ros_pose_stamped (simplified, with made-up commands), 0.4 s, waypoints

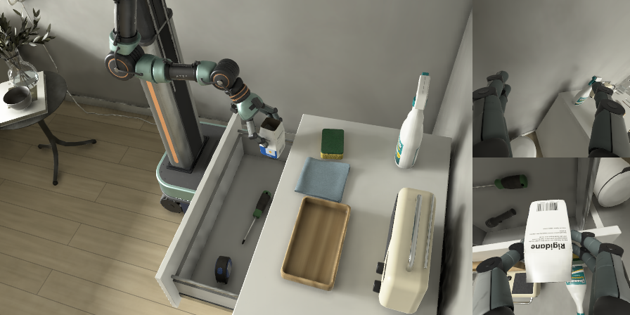R 421 -291 237, 56 -11 -82, 19 98 0, 59, tips 0 -41 145, 12 35 146, -12 35 146. L 699 210 539, 84 -52 -16, -46 -83 32, 126, tips 0 75 145, 12 -74 147, -12 -74 147. Camera 751 -1170 1275, -30 57 -77, 94 33 -12
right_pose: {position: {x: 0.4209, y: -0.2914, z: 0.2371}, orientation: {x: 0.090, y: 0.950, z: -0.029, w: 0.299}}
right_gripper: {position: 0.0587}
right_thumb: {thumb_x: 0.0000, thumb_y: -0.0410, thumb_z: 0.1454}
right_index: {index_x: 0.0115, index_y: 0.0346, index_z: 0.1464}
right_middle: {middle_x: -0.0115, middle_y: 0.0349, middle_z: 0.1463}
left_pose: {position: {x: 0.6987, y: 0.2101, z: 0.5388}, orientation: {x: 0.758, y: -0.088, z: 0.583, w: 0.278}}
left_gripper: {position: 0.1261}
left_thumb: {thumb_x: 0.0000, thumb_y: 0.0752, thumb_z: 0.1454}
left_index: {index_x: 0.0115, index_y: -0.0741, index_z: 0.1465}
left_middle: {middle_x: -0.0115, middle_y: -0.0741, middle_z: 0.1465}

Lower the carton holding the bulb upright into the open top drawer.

right_pose: {position: {x: 0.4248, y: -0.3072, z: 0.1307}, orientation: {x: 0.123, y: 0.945, z: -0.040, w: 0.300}}
right_gripper: {position: 0.0442}
right_thumb: {thumb_x: 0.0000, thumb_y: -0.0374, thumb_z: 0.1452}
right_index: {index_x: 0.0115, index_y: 0.0311, index_z: 0.1459}
right_middle: {middle_x: -0.0115, middle_y: 0.0323, middle_z: 0.1459}
left_pose: {position: {x: 0.6997, y: 0.2100, z: 0.5381}, orientation: {x: 0.758, y: -0.088, z: 0.583, w: 0.278}}
